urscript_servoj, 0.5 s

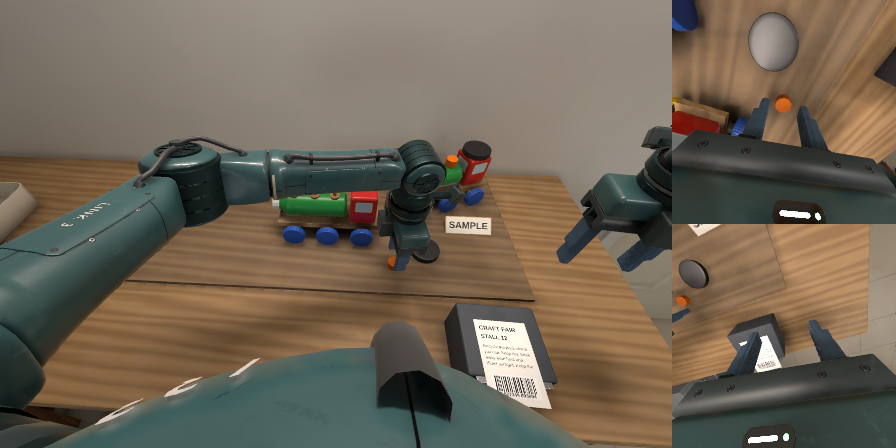R joints 67 63 -58 116 85 -104 49, 402 -289 190, 1 0 -100, 1 -100 0, 67. L joints 72 5 -88 76 73 -85 -4, 464 -41 49, 1 -1 -100, -97 -26 -1, 39. Torso joints 403. Base. Head 10 49. Camera 106 14 528, 65 12 -75, 18 -98 0
servoj([1.1685, 1.0999, -1.0193, 2.0285, 1.4815, -1.8159, 0.8598]) # right
rq_move(100) # right
servoj([1.2634, 0.0896, -1.5389, 1.3196, 1.2664, -1.4886, -0.0701]) # left
rq_move(163) # left
set_torso([0.403])
set_base([0.000, 0.000, 0.0000])
set_head([0.1780, 0.8505])

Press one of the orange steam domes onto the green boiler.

servoj([1.2185, 0.0814, -1.5609, 1.2801, 1.2319, -1.4440, -0.0888]) # left
set_base([0.000, 0.000, -0.0001])
set_head([0.1756, 0.8505])
